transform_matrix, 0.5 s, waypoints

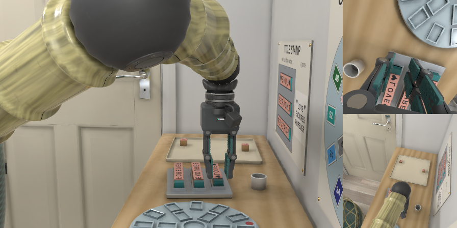R 624 -309 869, 0 -1 -100, -89 46 0, 30. Camera 147 -1005 1150, 45 87 -18, 89 -46 -1
matrix: -0.460 -0.888 -0.001 0.624 -0.888 0.460 -0.009 -0.309 0.009 -0.003 -1.000 0.869; gripper: 0.030

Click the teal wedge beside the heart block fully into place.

matrix: -0.460 -0.888 0.001 0.625 -0.888 0.460 -0.001 -0.310 0.000 -0.001 -1.000 0.843
